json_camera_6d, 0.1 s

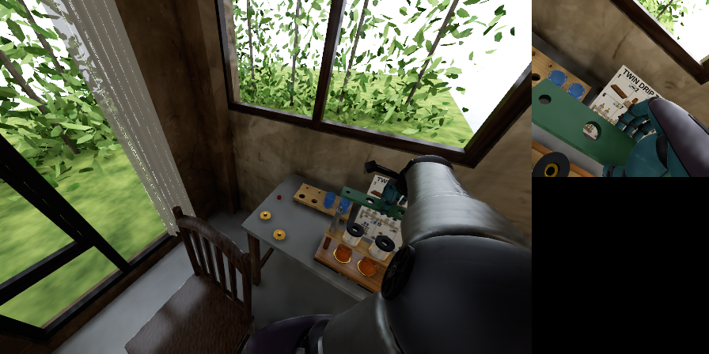R 388 91 580, -1 78 62, 55 -51 66, 46, tips 15 16 124, 22 77 125, 5 77 125, -12 78 121, -27 73 109. Base. Camera 1528, 0 -79 -62
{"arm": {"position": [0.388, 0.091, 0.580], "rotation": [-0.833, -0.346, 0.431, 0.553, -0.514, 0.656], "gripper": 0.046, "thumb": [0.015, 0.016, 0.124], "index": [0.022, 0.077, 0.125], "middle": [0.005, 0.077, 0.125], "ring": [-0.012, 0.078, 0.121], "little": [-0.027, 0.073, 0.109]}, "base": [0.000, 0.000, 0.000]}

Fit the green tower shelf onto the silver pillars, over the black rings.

{"arm": {"position": [0.380, 0.100, 0.572], "rotation": [-0.838, -0.345, 0.423, 0.546, -0.522, 0.656], "gripper": 0.031, "thumb": [0.017, 0.052, 0.113], "index": [0.021, 0.058, 0.121], "middle": [0.005, 0.066, 0.122], "ring": [-0.012, 0.072, 0.121], "little": [-0.027, 0.073, 0.109]}, "base": [0.000, 0.000, 0.000]}
